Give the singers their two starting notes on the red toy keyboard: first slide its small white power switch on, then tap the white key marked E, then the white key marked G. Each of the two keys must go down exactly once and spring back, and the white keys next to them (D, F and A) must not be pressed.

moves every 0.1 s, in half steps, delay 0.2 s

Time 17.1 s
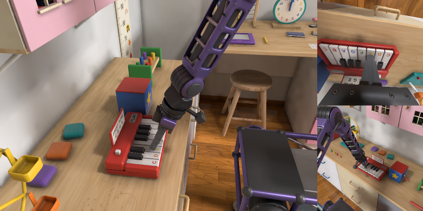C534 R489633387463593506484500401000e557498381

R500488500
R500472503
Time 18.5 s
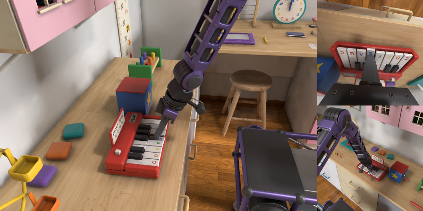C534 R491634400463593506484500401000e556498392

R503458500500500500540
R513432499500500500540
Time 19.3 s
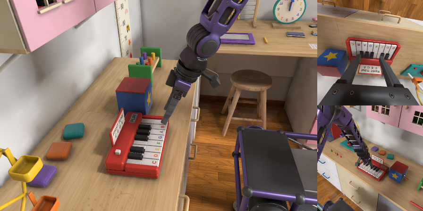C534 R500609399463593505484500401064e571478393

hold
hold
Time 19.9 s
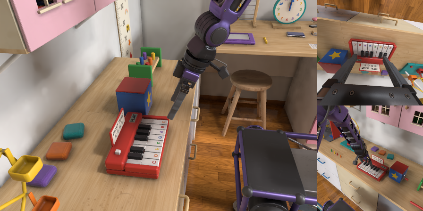C534 R504604398463593505484500401080e577473394

hold
hold
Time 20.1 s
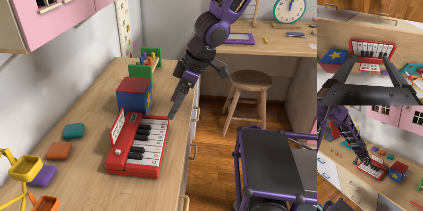C534 R504604398463593505484500401080e577473394

hold
hold
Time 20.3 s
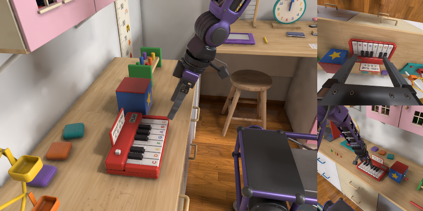C534 R504604398463593505484500401080e577473394

done
